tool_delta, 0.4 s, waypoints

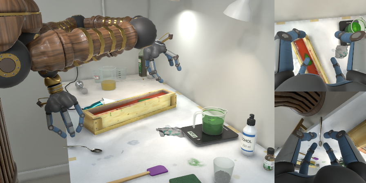R -298 490 967, 24 97 -8, 88 -18 44, 40, tips 0 -30 179, 30 0 179, 0 30 179, -30 0 179. L 143 313 1279, 49 87 12, 75 -35 -56, 133, tips 0 76 179, 76 0 179, 0 -77 179, -76 0 179. Camera 572, -1 31 95, 100 3 0

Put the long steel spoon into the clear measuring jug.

R503498516500500501500t500500500i500500500m500500499r500500500 L500499499500500500499t500500500i500500500m500500500r500500500
